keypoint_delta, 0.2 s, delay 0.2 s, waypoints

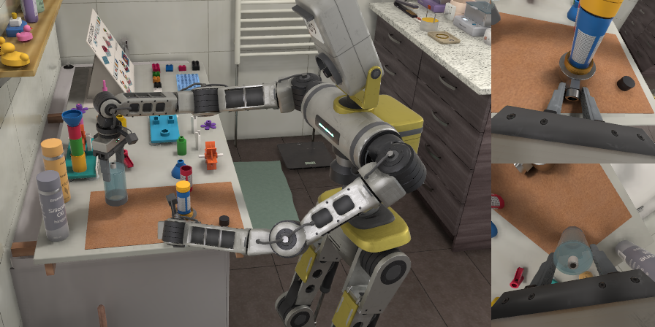R -358 873 1411, -1 100 0, -35 0 -94, 63. L -154 997 1307, -1 58 82, 100 0 1, 30. Base. Camera 1015, 1 51 86, 100 -2 0

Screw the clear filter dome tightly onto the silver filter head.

R568437484464500495539499502 L501501499490498501506498501 B500500500
